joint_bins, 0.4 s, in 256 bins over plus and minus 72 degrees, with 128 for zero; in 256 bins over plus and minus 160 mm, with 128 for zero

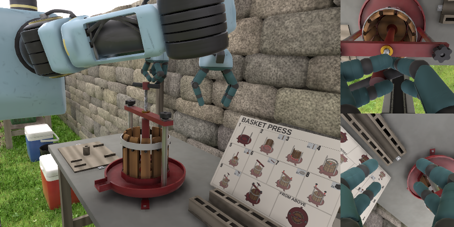R joints 106 65 -91 108 -80 101 81, 445 -287 380, 0 0 -100, -80 61 0, 48, tips 18 -32 131, 19 32 131, -19 32 131, -19 -32 131. L joints 103 17 -86 89 -78 98 -17, 451 8 388, 0 1 -100, 0 -100 -1, 0, tips 2 -6 130, 19 -13 106, -19 -13 105, -19 13 106. Torso joints 733. Base. Camera -33 -768 493, 56 80 -22, 82 -57 3

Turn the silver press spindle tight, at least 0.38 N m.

128 128 128 128 128 128 128 109 128 128 128 128 128 128 128 128 128 128 128 128 130 141 130 157 133 126 144 0 128 130 129 128 128 128 128 128 128 128 128 128 128 128 128 128
